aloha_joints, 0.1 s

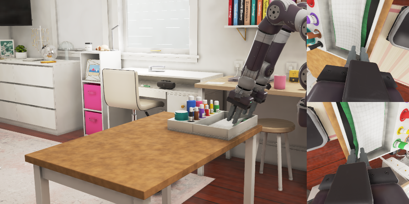R joints -19 6 49 101 -52 8 -20, 424 -88 72, 33 0 -94, 94 -2 33, 16. L joints -21 5 51 99 -49 9 -21, 426 75 74, 34 -1 -94, -94 0 -34, 16. Torso joints 592. Base. Camera -245 1557 465, 58 -79 -19, -81 -59 -2
[-0.368, 0.093, 0.892, 1.730, -0.860, 0.150, -0.374, 0.17, -0.338, 0.110, 0.858, 1.766, -0.899, 0.145, -0.340, 0.17, 0.592, 0.000, 0.000, 0.000]

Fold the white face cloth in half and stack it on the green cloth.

[-0.372, 0.109, 0.812, 1.798, -0.821, 0.151, -0.417, 0.17, -0.339, 0.121, 0.782, 1.832, -0.862, 0.146, -0.378, 0.17, 0.592, 0.000, 0.000, 0.000]
